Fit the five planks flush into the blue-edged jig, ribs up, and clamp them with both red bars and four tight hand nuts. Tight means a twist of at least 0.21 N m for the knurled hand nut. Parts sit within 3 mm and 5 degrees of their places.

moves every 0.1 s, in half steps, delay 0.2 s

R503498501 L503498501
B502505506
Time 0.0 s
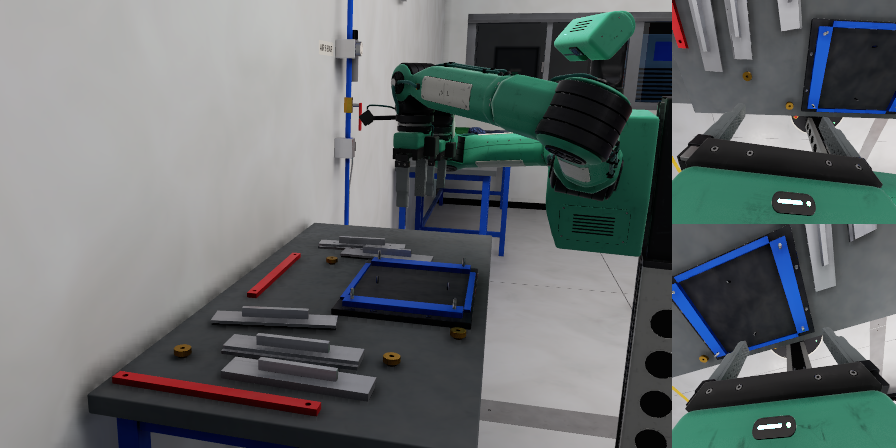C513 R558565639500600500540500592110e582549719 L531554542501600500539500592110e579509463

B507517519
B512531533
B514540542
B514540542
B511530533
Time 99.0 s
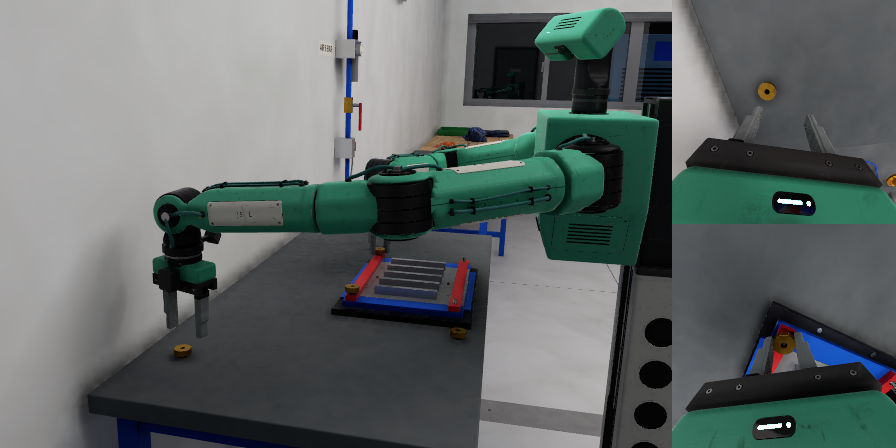C513 R526611657500600500594500534031e585560729 L430608509501600500583499445063e521543487

L503496501
hold
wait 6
R504500500500530500500e500498500 L500504509
R504500500498554501500 L495514518
R504498503500542500500 L489526529499500503500
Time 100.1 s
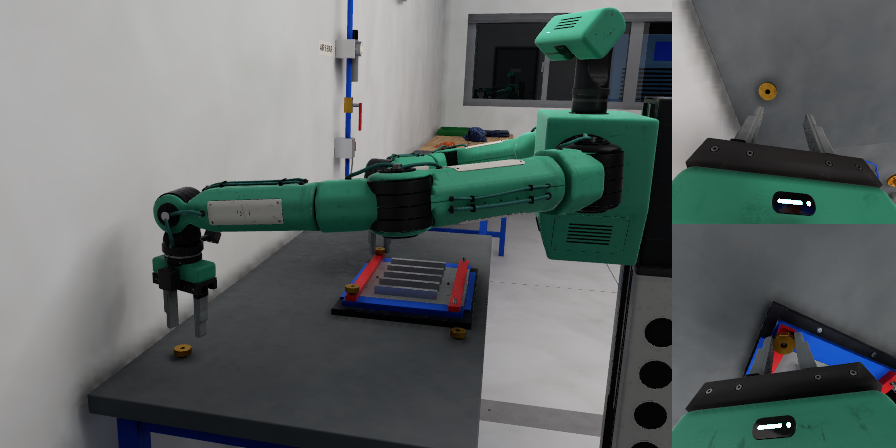C513 R526611657500600500597500526031e585560729 L429609509501600500583500445060e520542488

R502498504500518500500 L486534535499500503496
R504498503 L488540530
L493542519498500501492
L498534510
L502524504501500502489
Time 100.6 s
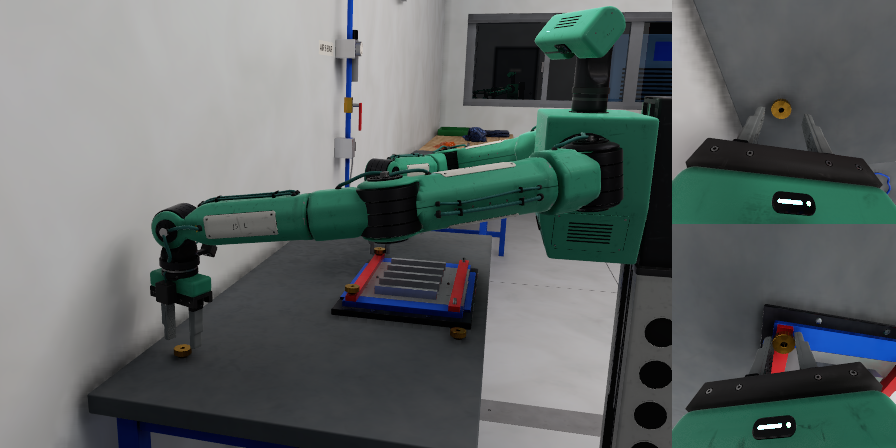C513 R526611657500600500600500508031e585561729 L426618516500600500583500444051e517547496

L504512500
L504502500500500500476
hold
hold
hold
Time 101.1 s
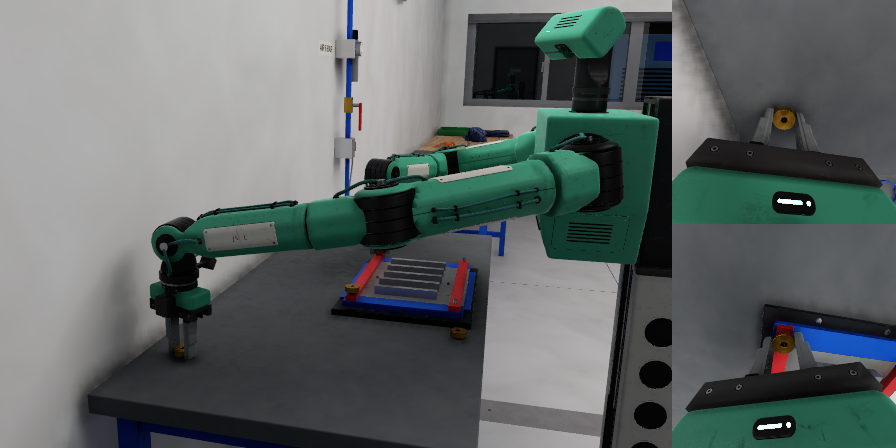C513 R526611657500600500600500508031e585561729 L425623516500600500583500445030e517550499

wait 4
L505494502
hold
hold
hold
R504498503500522500500
R504498503500542500500
R504498503500532500500
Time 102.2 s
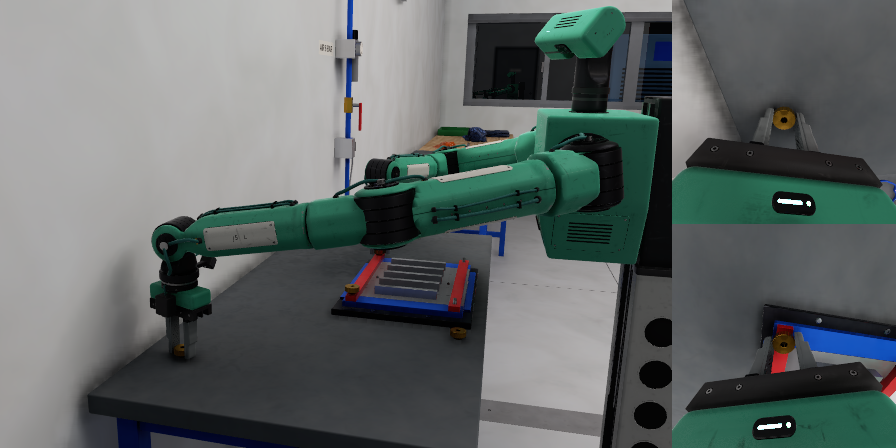C513 R526611657500600500600500505031e585561729 L425623517500600500583500445030e517550499

hold
hold
R503498501500458500514
R503498501500414500509
R502498499501400502500e494484501
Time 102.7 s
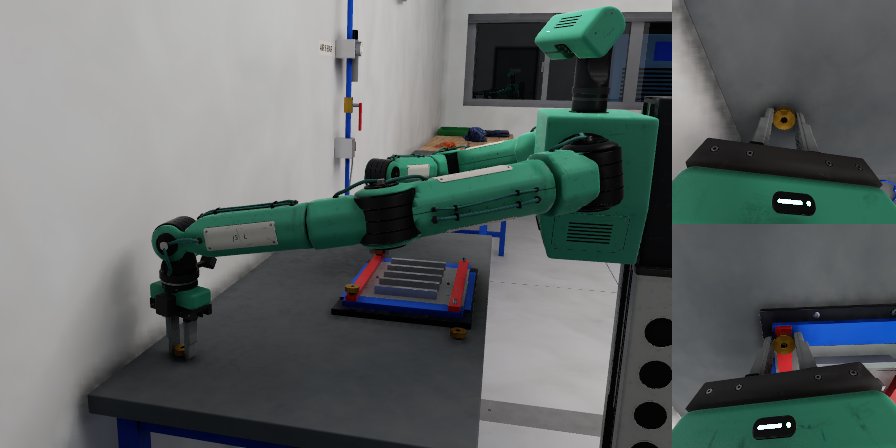C513 R526611657500600500600500491031e585561729 L426623517500600500583500444030e517550499

R502498499501398502500
R503500501502398499500
R503498501500400500500
R503498501500400500500e496486500
R503498501500398500500
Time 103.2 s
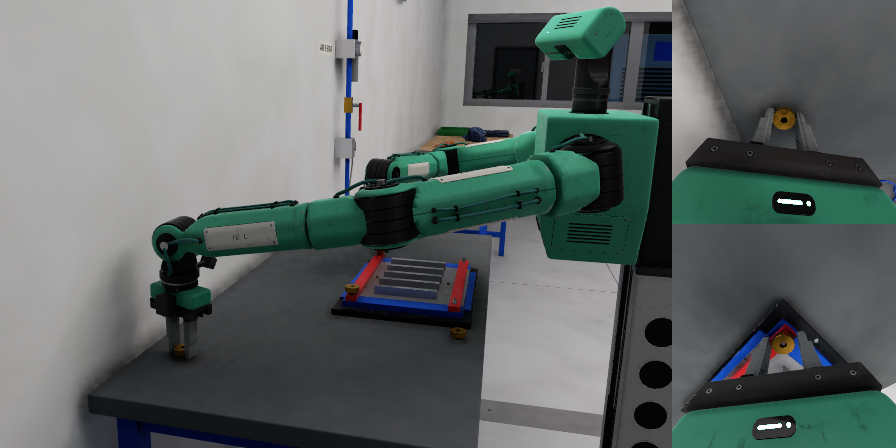C513 R526612657500600500572500570040e585558729 L426623517500600500583500445030e517550499

R502498499500398500500
R502500499500400500500
R503498501501400502500e495486498
R503498501501414502477
R503498501500484500500
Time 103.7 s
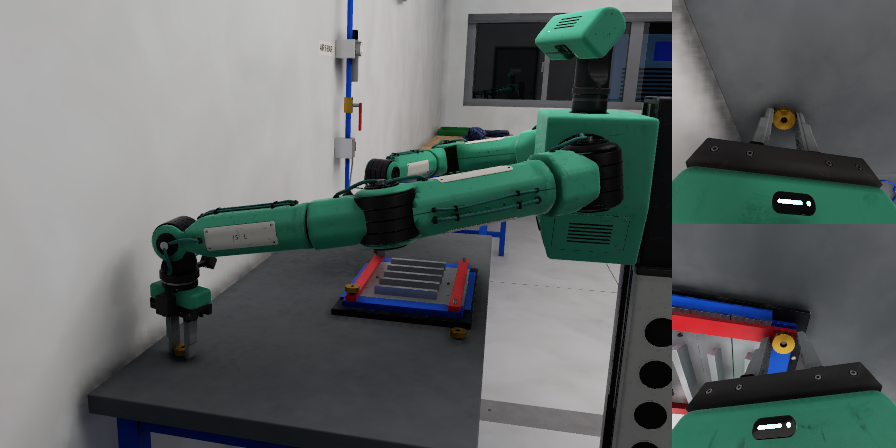C513 R526612657500600500474500596040e584555730 L426623517500600500583500445030e517550499

R503498501500558500500
R503498501500590500500e499508498
R501498502500598500500
R501498502500600500500
R501498502500598500500
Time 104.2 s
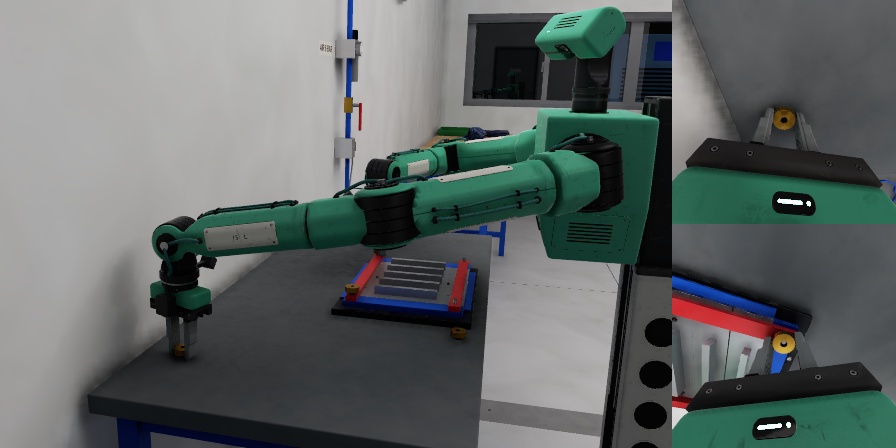C513 R526611657500600500486500599032e584555730 L426623517500600500583500445030e517550499

R501498502500598500500e499508498
R502500504500600500500
R504498503500598500500
R504498503500590500500
R503500501500558500500
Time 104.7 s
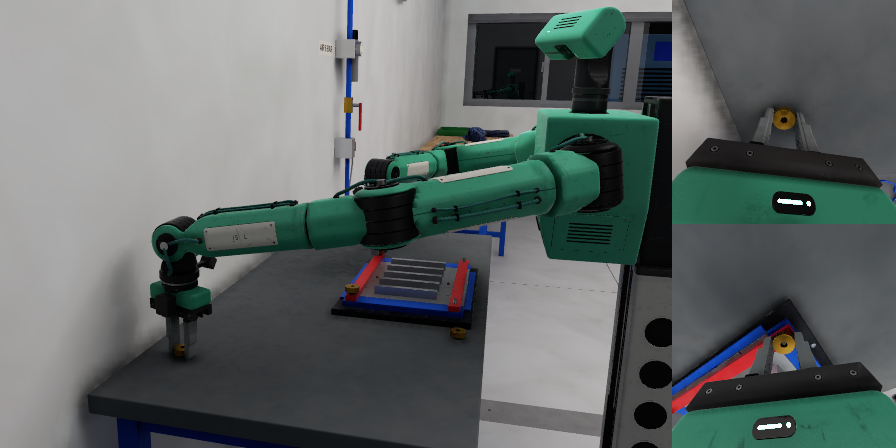C513 R526611657500600500571500570031e584558729 L426623517500600500583500445030e517550499

hold
hold
R504500500500500500500
hold
R504500500500506500500
R504500500500530500500e501500502
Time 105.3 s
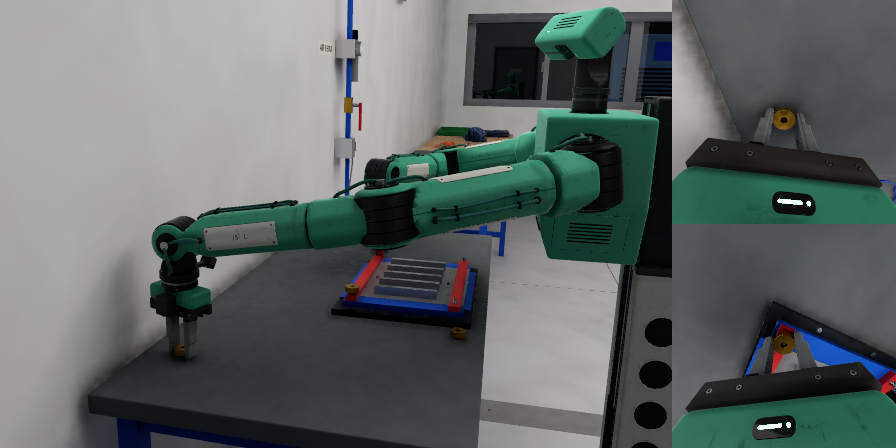C513 R526611657500600500594500533031e585560729 L425623517500600500583500445030e517550499

R503500501498552501500
R504500503500540500500
R504498503500516500500
hold
hold
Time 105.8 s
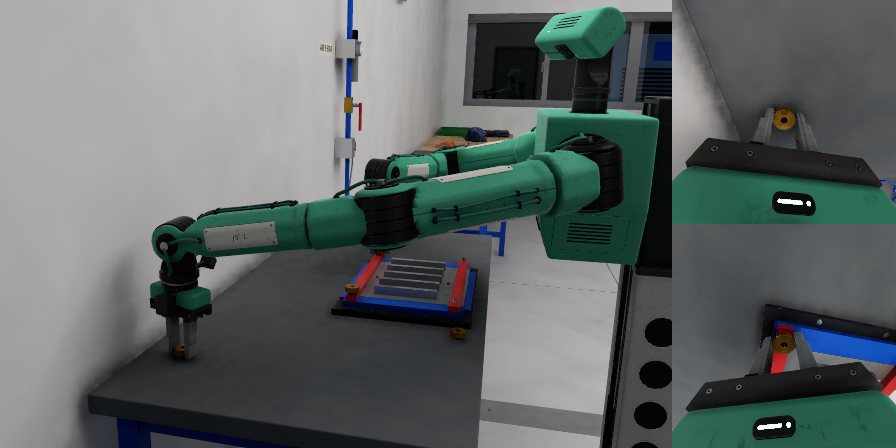C513 R526611657500600500600500509032e585561729 L426623517500600500583500445030e517550499

R503498501500524500500
R504498503500544500500
R503498501500532500500
hold
hold
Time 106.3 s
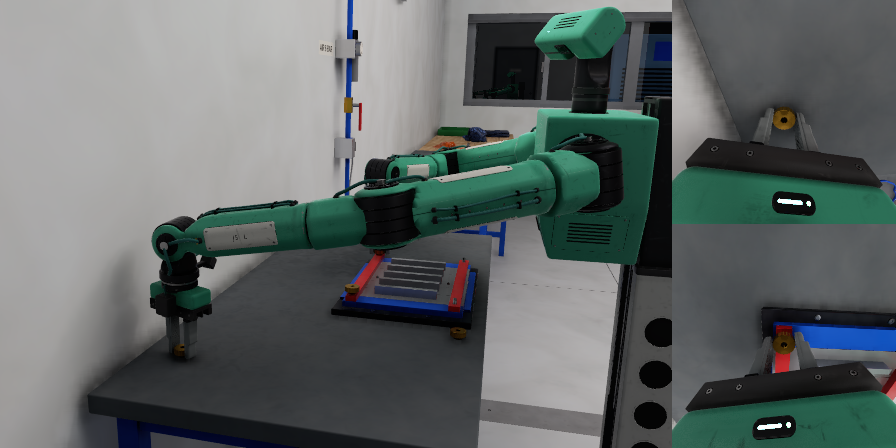C513 R526611657500600500600500492032e585561729 L426623517500600500583500445030e517550499

R503498501500458500514
R503498501500414500509e496486502
R503498501501400502500
R503500501500400500500
R502498499500398500500
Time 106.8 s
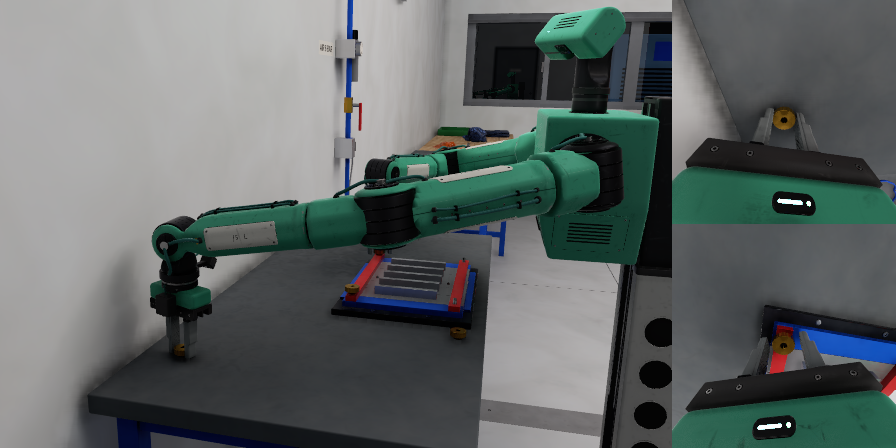C513 R526611657500600500598500519040e585560729 L426623517500600500583500445030e517550499

R502498499500398500500e493484499
R503498501500400500500
R503498501500400500500
R503498501500400500500
R503498501500400500500e496486500
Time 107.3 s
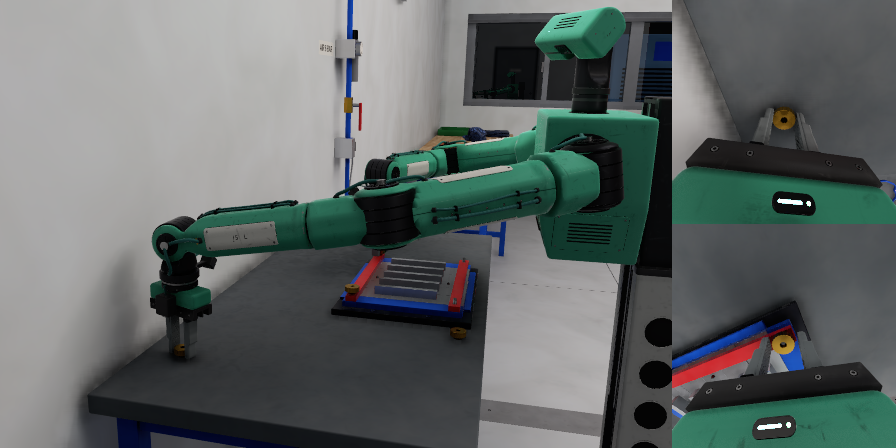C513 R526611657500600500540500592040e584557730 L426623517500600500583500444030e517550499

R502498499501400502500
R502498499501412502477
R503500501500482500500
R503500501500558500500
R503498501500592500500e498510496
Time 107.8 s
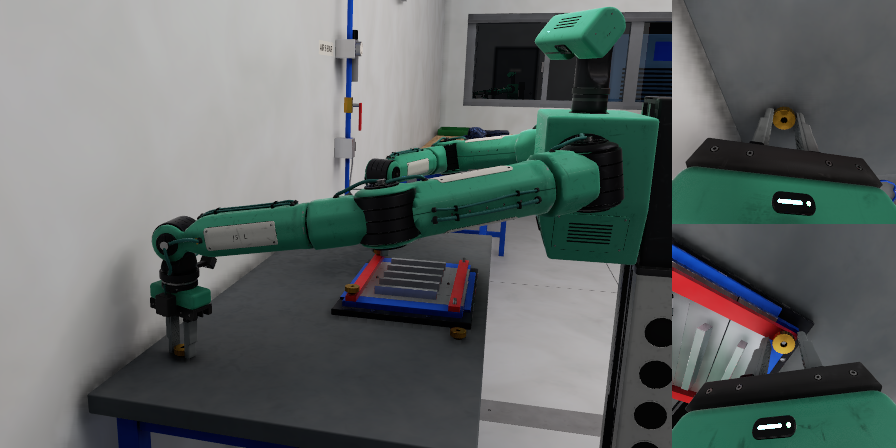C513 R526611657500600500450500586032e584554730 L426623517500600500583500445030e517550499

R503498501499598498500
R501498502500598500500e499508498
R501498502500598500500
R501498502498598501500
R502500504500600500500
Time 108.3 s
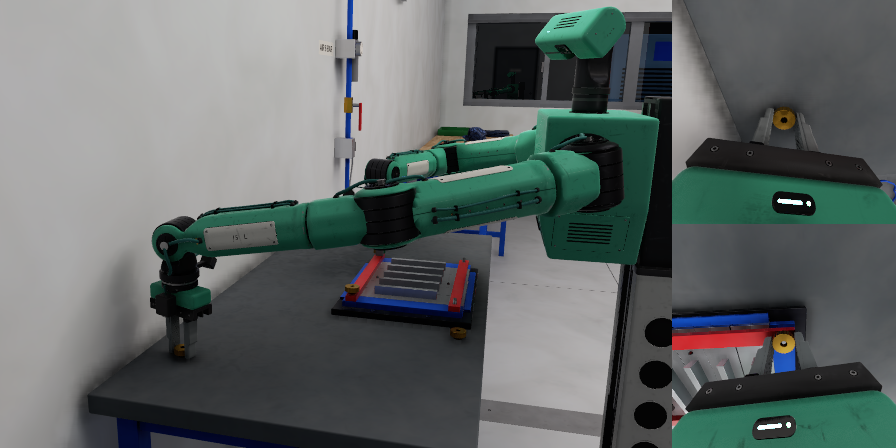C513 R526611657500600500532500595031e584557730 L426623517500600500583500445030e517550499

R504500503500598500500e498506496
R504500503500590500500
R504498503500558500500
R504498500500522500500
hold
